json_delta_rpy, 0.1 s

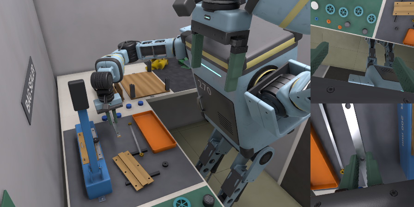R 472 -199 935, -10 -1 -99, 99 1 -10, 13. L 334 289 1345, 0 0 -100, 0 -100 0, 110. Base. Camera 592 634 1529, -31 -79 -53, -93 37 -1

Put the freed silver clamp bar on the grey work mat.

{"right": {"position": {"x": -4.4, "y": -2.5, "z": -18.0}, "grip": 0.00}}
